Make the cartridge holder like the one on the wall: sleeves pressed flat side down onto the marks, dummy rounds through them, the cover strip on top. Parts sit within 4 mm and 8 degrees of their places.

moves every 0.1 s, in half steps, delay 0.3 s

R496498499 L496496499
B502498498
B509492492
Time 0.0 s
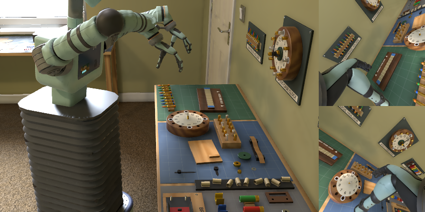C524 R513616602500600500594500467081t513490603i518589604m503590605e462557542 L527623688500600500406500533080t513510603i518411604m503411605e458601749

B518484485
R504500486 B526476479
B532470472
B538464467
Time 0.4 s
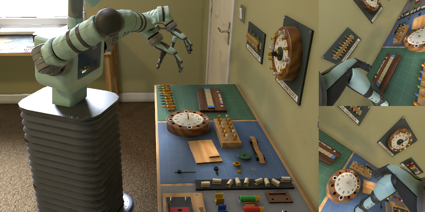C524 R514616596500600499593500465081t513490603i518589604m503590605e462557535 L530623682500600499407500536080t513510603i518411604m503411605e464600742

B543460464
B545457461
B546456460
B545457460
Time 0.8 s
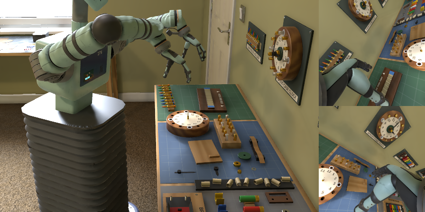C524 R521616568500600500590500457081t513490603i518589604m503590605e463557517 L544623652500600500410500543080t513510603i518411604m503411605e479600724

B543459462
B539463466
B535468470
B528474475
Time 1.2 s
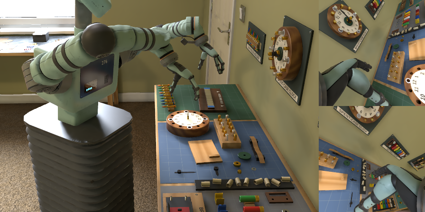C524 R525616528500600500584500446081t513490603i518589604m503590605e462556485 L558623609499600500416500554080t513510603i518411604m503411605e502601688

B520481482
B512489490
hold
hold
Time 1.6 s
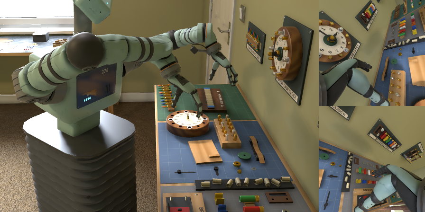C524 R525616500500600500579501439081t513490603i518589604m503590605e458556462 L565623577499600500421499561080t513510603i518411604m503411605e517601660

hold
hold
hold
hold
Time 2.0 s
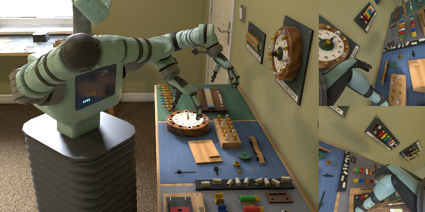C524 R524616498500600500579500438081t513490603i518589604m503590605e457556457 L565623575500600500422500562080t513510603i518411604m503411605e520601654

hold
hold
hold
hold
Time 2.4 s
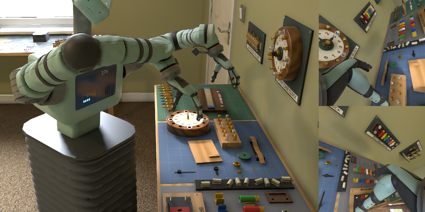C524 R525616497500600500579500438081t513490603i518589604m503590605e457557457 L566623574500600500422500562080t513510603i518411604m503411605e520600654

R481498472500498500500
R462498442500494500500
R447498421500490500500
R438496408500490500500
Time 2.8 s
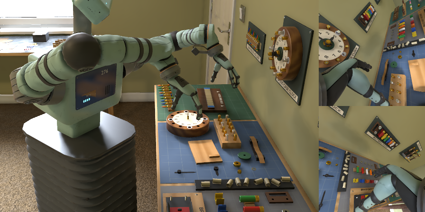C524 R524616497500600500579500438081t513490603i518589604m503590605e457556457 L566623574500600500422500562080t513510603i518411604m503411605e520601654

R435496404500490500500
R437498404500490500500
R438498407500490500500
R439496411499490502500
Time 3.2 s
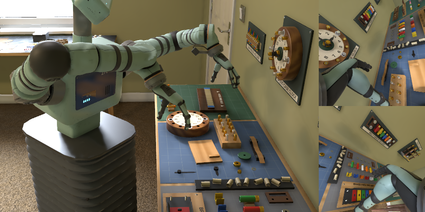C524 R512616479500600500583500444081t513490603i518589604m503590605e442557443 L565623574500600500422500562080t513510603i518411604m503411605e520601654

R450498426499492502500
R463498444498494499500
R479498471
hold
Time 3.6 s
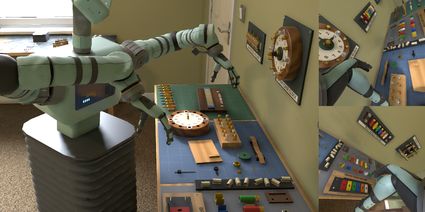C524 R499616459500600500587500451081t513490603i518589604m503590605e418561431 L565623574500600500422500562080t513510603i518411604m503411605e520601654

R500496500
R500496500
hold
Li499500500m500506500
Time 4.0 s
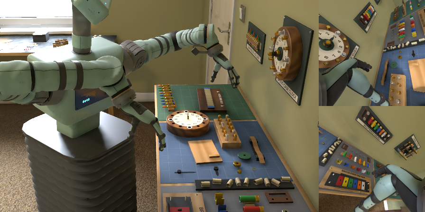C524 R495616453501600500588499453081t513490603i518589604m503590605e409563429 L565623574500600500422500562080t513510603i518411604m503411605e520601654

Li498500500m500528495
Li496500500m501547477
Li496500500m501544463
Lm503525466
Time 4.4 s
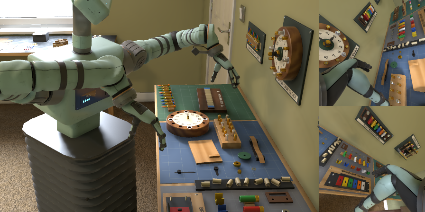C524 R496616453500600499588499453081t513490603i518589604m503590605e409563429 L565623574500600500422500562080t513510603i517411604m503414605e520601654

hold
Lm500502493
Lm500500495
hold
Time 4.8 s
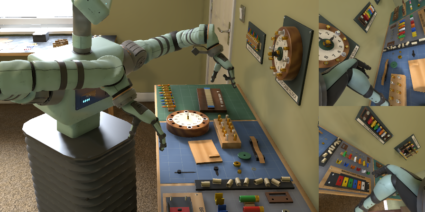C524 R496616453500600499588499453081t513490603i518589604m503590605e409563429 L565623574500600500422500562060t513510603i513412604m505463569e520601654

L499500502
L505506505501504504500e502514499
L512514509500508508500e508528492
L520526512501514511500e514544485
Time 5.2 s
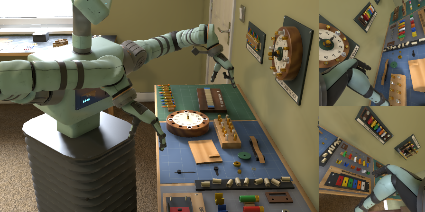C524 R496616453500600499588499453081t513490603i518589604m503590605e409563429 L566623574500600500422500562060t513511603i513412604m505463563e520601654

L523540506500522515500e518556480
L522554494497532518500e526568466
L518566474497544520500e535576449
L508574446493558519500e544580429
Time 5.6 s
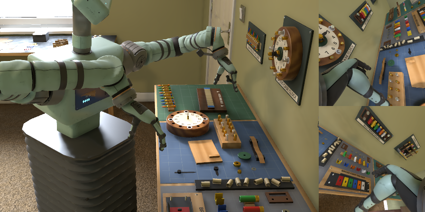C524 R496616453500600499588499453081t513490603i518589604m503590605e409563429 L569628576492600501427494569060t513511603i513412604m505463562e521607653

L500574417489572518500e552576408
L487568389486584513500e558566385
L473556364481594507500e557550366
L457542347479602502500e555530351
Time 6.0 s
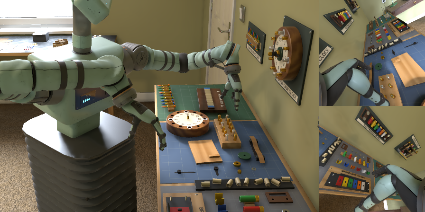C524 R496616453500600499588499453081t513490603i518589604m503590605e409563429 L572644568477597503461488591060t513511603i513412604m505463562e529624642

L444526340476606496500e549508341
L437510344475604491500e537486340
L431494357478598488500e526468345
L432484376479592486500e512458356
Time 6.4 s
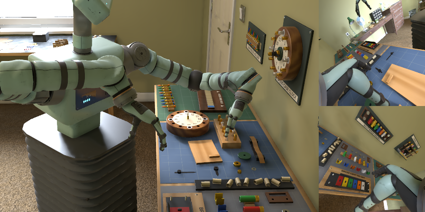C524 R496616453500600499588499453081t513490603i518589604m503590605e409563429 L565656537476597508534501594060t513511603i513412604m505463562e541634613

L439480396481582485500e502452372
L448478417485570486500e494450393
L457478437489556487500e490454414
L468482456492542490500e488462437
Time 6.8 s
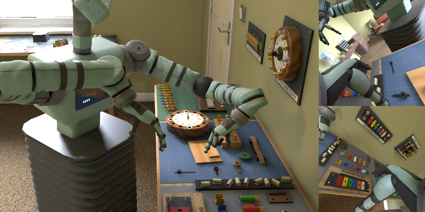C524 R496616453500600499588499453081t513490603i518589604m503590605e409563429 L551656506489599506589507544060t513511603i513412604m505463562e547628579

L480486474495528495500e489474458
L491490489497512497500
hold
hold
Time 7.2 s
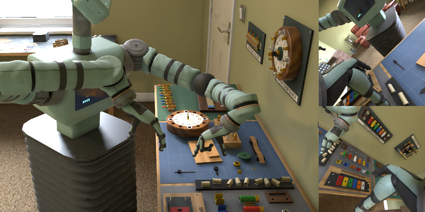C524 R495616453501600500588499453081t513490603i518589604m503590605e409563429 L543652493499600501600501505060t513511603i513412604m505463562e545618560

hold
hold
hold
hold
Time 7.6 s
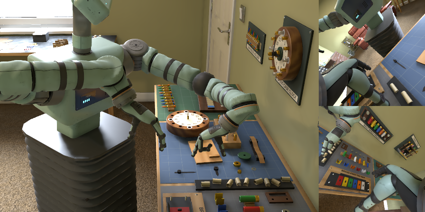C524 R496616453501600500588499453081t513490603i518589604m503590605e409563429 L543652492500600500600500502060t513511603i513412604m505463562e544617558

L497496503
hold
L497496503
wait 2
L499510504t500498501i500502501
L499530504t500493501i500508501
L498564501t500488501i500512501
L498588501t500488501i500512500
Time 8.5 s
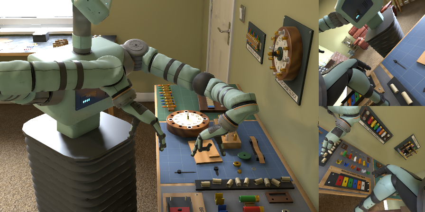C524 R496616453501600500588499453081t513490603i518589604m503590605e409563429 L542652492500600500600500503060t513511603i513412604m505463562e544617558

L497582503i500511500
L497560503t500494499i500509500
L497532503t500497498i500505500
Lt500493499i500503500
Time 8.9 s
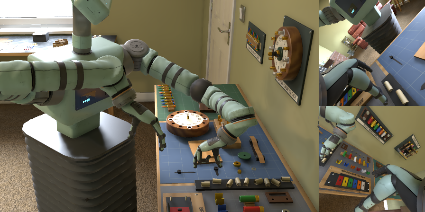C524 R496616453501600500588499453081t513490603i518589604m503590605e409563429 L542665492499600500600501503044t513501605i513424606m505463562e541625558

Lt500497500i500506499
Lt501483498i502520496m500500498
Lt500497500i499500500m500501500
Li499494501
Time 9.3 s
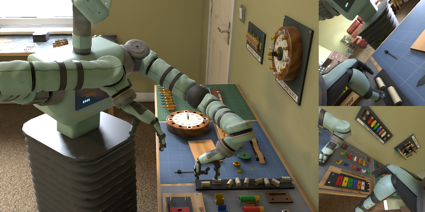C524 R496616453501600500588499453081t513490603i518589604m503590605e409563429 L542674492500600500600500503033t513493604i513432606m505463562e539629557

Lm500500501
hold
L499500502t500497500i500504500
L498512501t500494500i500505500
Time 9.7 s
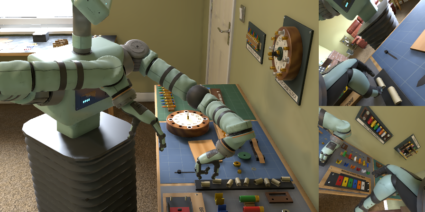C524 R496616453501600500588499453081t513490603i518589604m503590605e409563429 L542674492500600500600500503022t513486604i513438605m505464562e539629557

L496524499t500494500i500506500
L498522499t500495500i500506500
L498514501t500496500i500506500
Lt500496500i500506500
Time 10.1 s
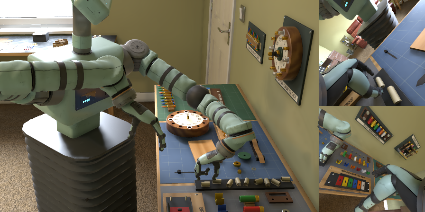C524 R495616453501600500588499453081t513490603i518589604m503590605e409563429 L542676492500600500600500503023t513486604i513437606m505463562e539630557

Lt500496500i500506500
Lt500496500i500506500
Lt500495500i501507500
Lt500497499i501504499
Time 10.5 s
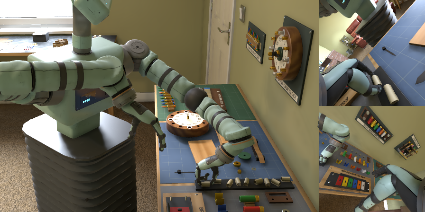C524 R496616453501600500588499453081t513490603i518589604m503590605e409563429 L542680492500600500600500503014t513480605i513443606m505463562e537631556

L499492504t500494498i501506497m500500498
L499466504501492498500m500500497
L500436508501480498500t500492498i500507498
L503416534500462500500m500500497
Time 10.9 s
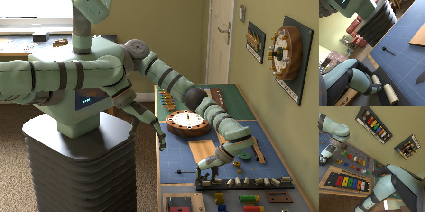C524 R496616453501600500588499453081t513490603i518589604m503590605e409563429 L542680492500600500600500503011t513479605i513447606m505463562e537631556

L506410562499446502500
L512430592499438502500
L515458614499436502500t501493499i501506499m500500498
L514480624499436502500
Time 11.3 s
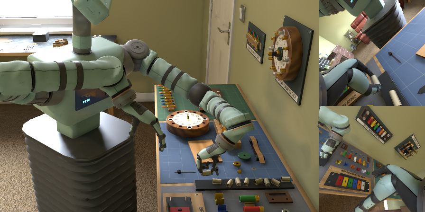C524 R495616453501600500588499453081t513490603i518589604m503590605e409563429 L542668495501600500598499519009t513478604i513449605m505463559e543629565

L515494626499436502500e475504659
L515498626499438502500e458498654
L515498626501438502500
L516498625501436502500
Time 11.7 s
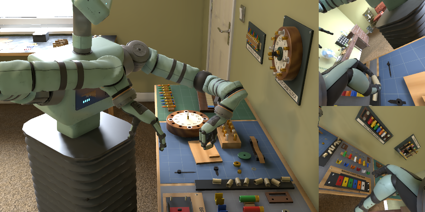C524 R496616453501600500588499453081t513490603i518589604m503590605e409563429 L545657518501600500578499562009t512478604i513449606m505463557e547628599

L516498625502436501500
L514498624502438501500e410454618
L514498624500438500500e398474599
L514500622500436500500e391494582
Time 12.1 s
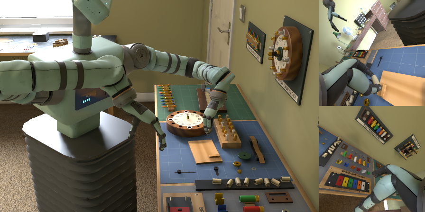C524 R496616453501600500588499453081t513490603i518589604m503590605e409563429 L549657545500600500540500592009t513478604i513448606m505463557e536623633

L514498624502436501500e389504565
L515498626502436499500e389510551
L515500626502436499500e397510536
L515498626502436501500e403506528
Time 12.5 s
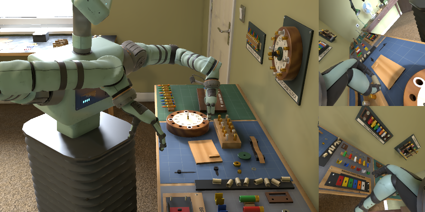C524 R496616453500600500588499453081t513490603i518589604m503590605e409563429 L553657573500600499492501600009t513478604i513449606m505463557e513617657

L515498626502436501500e412508518
L515498626502436501500
L515500626502436501500
L515504626502436501500t502493499m500500499
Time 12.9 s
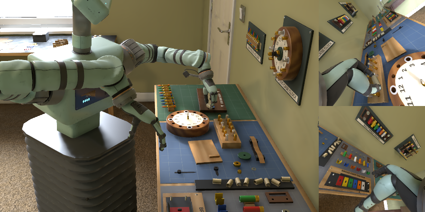C524 R496616453500600500588499453081t513490603i518589604m503590605e409563429 L557657600500600499446501584009t513478604i513449606m505463557e489619666

L514510624502436499500
L512530617502436499500e467522493
L510552600502438501500e476540487
L505560564502450501500
